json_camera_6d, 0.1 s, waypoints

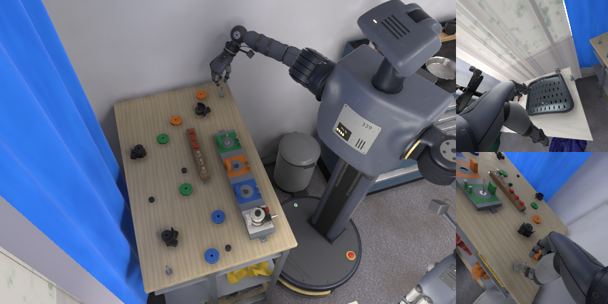R -27 -311 1576, 1 58 82, -80 50 -34, 11, tips 15 28 124, 16 65 125, 7 44 74, -10 40 66, -22 39 59. L 406 303 763, 0 57 82, 75 -54 38, 96, tips 15 12 123, 21 -106 124, 4 -106 125, -13 -107 122, -28 -104 102. Base. Camera 1199, 0 -57 -82
{"right": {"position": [-0.027, -0.311, 1.576], "rotation": [0.604, 0.648, -0.463, -0.797, 0.497, -0.344], "gripper": 0.011, "thumb": [0.015, 0.028, 0.124], "index": [0.016, 0.065, 0.125], "middle": [0.007, 0.044, 0.074], "ring": [-0.010, 0.040, 0.066], "little": [-0.022, 0.039, 0.059]}, "left": {"position": [0.406, 0.303, 0.763], "rotation": [-0.660, -0.615, 0.431, 0.751, -0.542, 0.377], "gripper": 0.096, "thumb": [0.015, 0.012, 0.123], "index": [0.021, -0.106, 0.124], "middle": [0.004, -0.106, 0.125], "ring": [-0.013, -0.107, 0.122], "little": [-0.028, -0.104, 0.102]}, "base": [0.000, 0.000, 0.000]}

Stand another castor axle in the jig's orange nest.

{"right": {"position": [-0.028, -0.305, 1.588], "rotation": [0.607, 0.647, -0.462, -0.795, 0.499, -0.345], "gripper": 0.011, "thumb": [0.015, 0.029, 0.124], "index": [0.015, 0.064, 0.125], "middle": [0.006, 0.044, 0.073], "ring": [-0.010, 0.040, 0.065], "little": [-0.021, 0.039, 0.059]}, "left": {"position": [0.407, 0.304, 0.763], "rotation": [-0.660, -0.615, 0.431, 0.751, -0.542, 0.378], "gripper": 0.096, "thumb": [0.015, 0.012, 0.123], "index": [0.021, -0.106, 0.124], "middle": [0.004, -0.106, 0.125], "ring": [-0.013, -0.107, 0.122], "little": [-0.028, -0.104, 0.102]}, "base": [0.000, 0.000, 0.000]}
